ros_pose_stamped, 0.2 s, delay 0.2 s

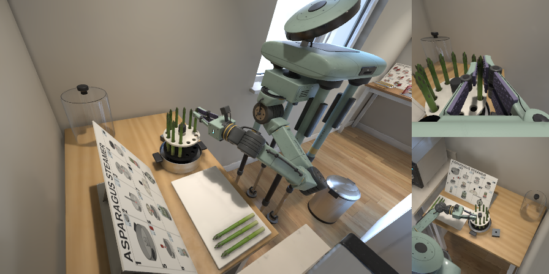R 611 -6 1066, 27 -96 -5, -96 -27 2, 10. Base. Camera 925 543 1423, -45 -67 -59, -87 47 12
pose: {position: {x: 0.6110, y: -0.0056, z: 1.0661}, orientation: {x: 0.583, y: -0.433, z: 0.545, w: 0.420}}
gripper: {position: 0.0100}
base: {forward: 0.0000, left: 0.0000, turn_left: 0.000}

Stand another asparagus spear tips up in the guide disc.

pose: {position: {x: 0.6102, y: -0.0060, z: 1.0513}, orientation: {x: 0.585, y: -0.435, z: 0.543, w: 0.417}}
gripper: {position: 0.0075}
base: {forward: 0.0001, left: 0.0000, turn_left: 0.000}
